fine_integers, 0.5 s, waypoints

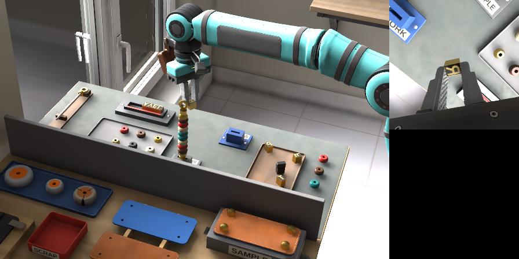R 796 -39 121, -11 6 -99, 45 89 0, 19. Base. Camera 137 1263 1127, 35 -71 -60, -89 -46 3
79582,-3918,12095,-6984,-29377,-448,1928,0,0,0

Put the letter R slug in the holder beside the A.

95595,-5867,8673,584,-30202,34,1134,-4,17,-2
